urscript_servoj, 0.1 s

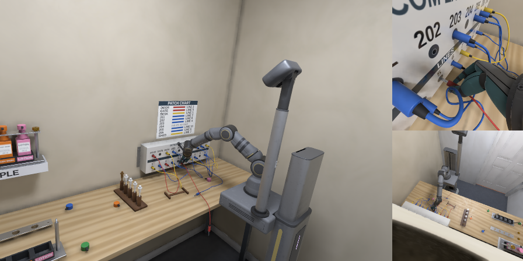R joints -17 50 -3 77 136 -40 -33, 648 72 104, 50 26 -82, 7 -96 -25, 2, tips 13 30 105, 13 51 105, 6 38 53. Torso joints 579. Base. Camera -492 1087 777, 69 -68 -26, -68 -73 11
servoj([-0.2915, 0.8812, -0.0475, 1.3392, 2.3665, -0.6944, -0.5771])
rq_move(248)
set_thumb([0.013, 0.030, 0.105])
set_index([0.013, 0.051, 0.105])
set_middle([0.006, 0.038, 0.053])
set_torso([0.579])
set_base([0.000, 0.000, 0.0000])

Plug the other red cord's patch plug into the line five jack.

servoj([-0.2838, 0.8983, -0.0406, 1.3060, 2.3711, -0.7039, -0.5907])
rq_move(255)
set_thumb([0.014, 0.040, 0.101])
set_index([0.014, 0.041, 0.102])
set_base([0.000, 0.000, 0.0001])
